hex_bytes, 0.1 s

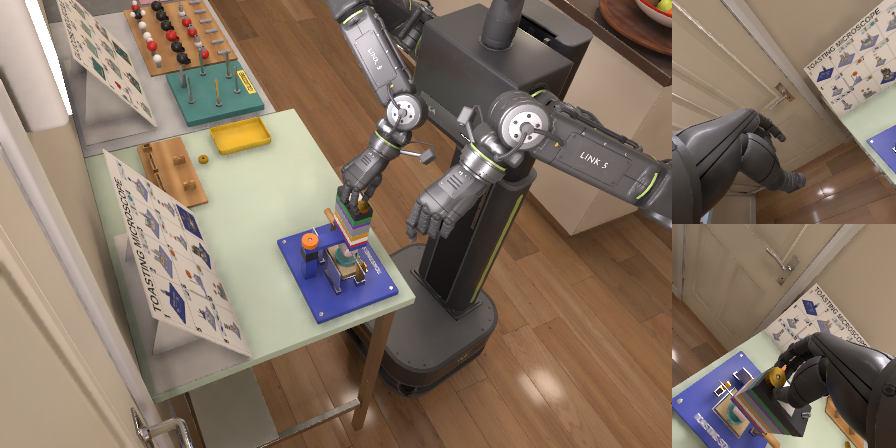R 101 800 731, 1 100 0, -81 1 -59, 14, tips 7 26 104, 21 54 105, 5 51 103, -8 33 48, -18 34 43. L 181 626 530, 0 100 0, 84 0 55, 33, tips 13 -8 105, 12 -70 105, 5 -37 62, -9 -34 56, -18 -32 50. Base. Camera 1046, 5 76 64, 100 -6 0

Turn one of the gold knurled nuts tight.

7F97F87FE7F67FC8C7FFF80F8057FF7FA7EF7FC7FE81380D800800800800800800800800800800800800984800800800800800800800800800800800800800800800800800800
